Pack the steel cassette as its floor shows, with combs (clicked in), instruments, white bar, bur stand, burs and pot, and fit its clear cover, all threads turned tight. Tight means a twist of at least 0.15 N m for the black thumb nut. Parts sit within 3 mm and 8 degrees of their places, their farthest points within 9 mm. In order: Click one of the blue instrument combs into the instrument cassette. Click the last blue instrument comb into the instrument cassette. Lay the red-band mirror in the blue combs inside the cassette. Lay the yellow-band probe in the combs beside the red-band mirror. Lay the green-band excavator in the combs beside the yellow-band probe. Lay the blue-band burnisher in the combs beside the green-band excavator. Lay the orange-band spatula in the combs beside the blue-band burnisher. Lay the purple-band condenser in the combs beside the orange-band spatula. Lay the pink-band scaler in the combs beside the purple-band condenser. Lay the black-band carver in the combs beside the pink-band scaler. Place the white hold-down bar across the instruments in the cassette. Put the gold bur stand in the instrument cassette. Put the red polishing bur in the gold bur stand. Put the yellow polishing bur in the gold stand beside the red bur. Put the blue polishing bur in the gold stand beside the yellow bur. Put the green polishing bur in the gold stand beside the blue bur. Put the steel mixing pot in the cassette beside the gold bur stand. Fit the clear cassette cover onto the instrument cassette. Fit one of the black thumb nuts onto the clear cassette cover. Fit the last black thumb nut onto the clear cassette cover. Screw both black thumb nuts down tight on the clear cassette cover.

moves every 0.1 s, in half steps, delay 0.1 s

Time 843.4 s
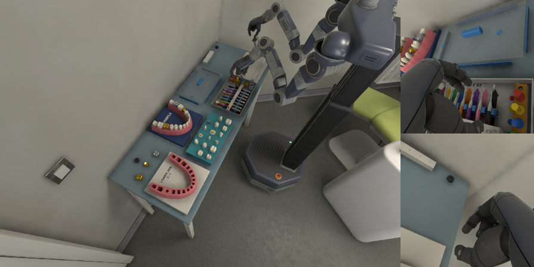C558 R595713584500600500419500558009t514529625i516564626m506544574r490541566l479539559e658708524 L558726503501600499600500505047t515480625i524417625m506420625r490460566l478461560e613707438

L392498505501534502500t500498500i500512500m500512500
L391502506503532501500t500498500i500512500m500505500
L391508506503532501500t500498500i500506500m500504500
L391512506501532502500t500497499m500502499
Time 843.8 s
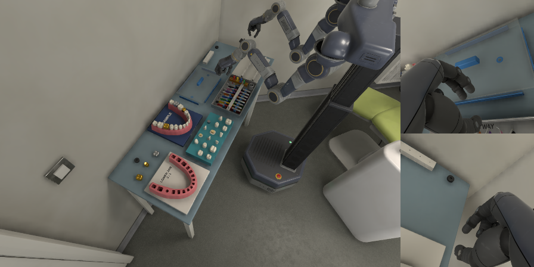C558 R595713584500600500419500558009t514529625i516564626m506544574r490541566l479539559e658708524 L537726505501600499599499483032t515477625i524429626m506430625r490460566l478461560e607705440

L394518507501532502500t501487497i499506499m500508498r500499498l501500498
L398522506503532501500t500499500i500502500m500501500r500499500l501500500
L410526506503528501500t500503501m500498501r500500501
L427528503501522502500l500500501
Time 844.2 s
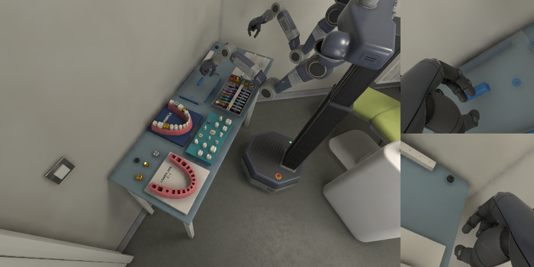C558 R595714584500600500419500558009t514529625i516564626m506544574r490541566l479539559e658708524 L514730506501600499592499460022t515470624i523433625m506434625r490459565l479461559e595700444

L456526503501514502500i500499500
L479518502501508502500t500501500
L493510500
L500502500
